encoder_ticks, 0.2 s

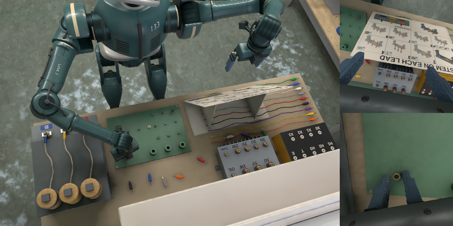R joints 87 29 -114 89 -91 64 -137, 474 -131 801, -1 1 -100, -31 95 1, 24. L joints 149 71 -113 110 -60 114 -138, 330 349 1182, 0 0 -100, 0 100 0, 110. Torso joints 384. Base. Camera 763 -141 1987, -35 20 -92, 25 96 11
3043,2374,748,3066,1007,2780,491,24,3744,2855,760,3302,1361,3349,478,110,384,0,0,2048

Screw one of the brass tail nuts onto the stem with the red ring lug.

3037,2372,746,3062,1002,2775,496,24,3744,2856,760,3302,1361,3349,478,110,384,0,0,2048
